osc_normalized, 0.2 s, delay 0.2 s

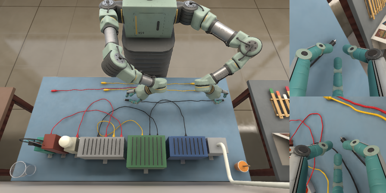R 405 -111 60, -3 -73 -69, 3 69 -73, 23, tips 0 -20 146, 17 10 146, -17 10 147. L 402 466 59, -1 73 -69, 0 69 73, 24, tips 0 20 146, 17 -9 146, -18 -10 147. Base. Camera 860 -24 1007, -44 1 -90, 0 100 1

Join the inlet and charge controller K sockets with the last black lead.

[0.002, -0.017, -0.073, -0.008, 0.000, 0.001, 0.68, 0.000, 0.000, 0.000, 0.000, 0.000, 0.000, 0.000, 0.000, 0.000, -0.005, 0.016, -0.071, 0.003, 0.003, -0.002, 0.67, 0.000, 0.000, 0.000, 0.000, 0.000, 0.000, 0.000, 0.000, 0.000, 0.000, 0.000, 0.000]
